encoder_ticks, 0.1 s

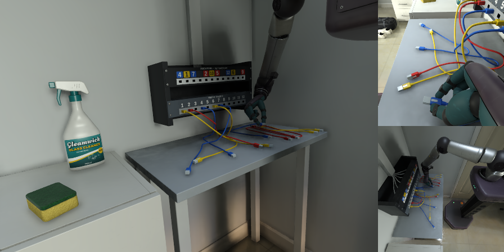R joints 23 90 -11 51 -136 -83 73, 486 -116 855, -54 19 -82, 35 94 -1, 2, tips 16 35 125, 16 59 126, 7 45 63, -10 43 56, -22 42 51. Torso joints 871. Base. Camera -43 588 1031, 82 -53 -20, -56 -83 -8
2305,3074,1928,2623,497,1101,2883,2,16,35,125,16,59,126,7,45,63,-10,43,56,-22,42,51,871,0,0,2048

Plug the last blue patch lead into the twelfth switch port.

2351,3041,1935,2682,575,1126,2963,0,16,46,122,17,48,122,7,45,63,-10,43,56,-21,41,52,871,0,0,2048
